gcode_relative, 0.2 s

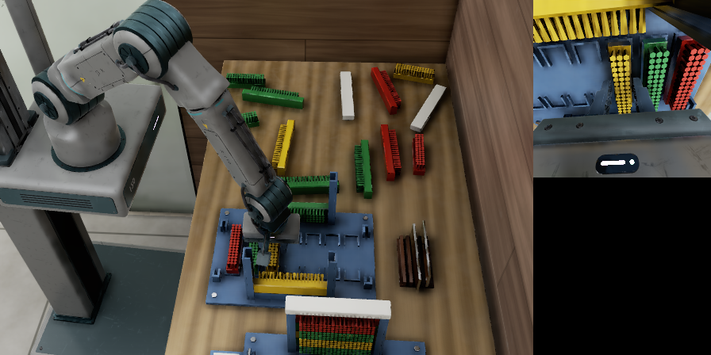R 494 -144 840, -2 20 -98, -100 -7 0, 30. Base. Camera 636 -889 1928, -13 65 -75, 99 15 -4

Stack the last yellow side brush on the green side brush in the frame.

G91 G1 X2.0 Y5.0 Z25.9
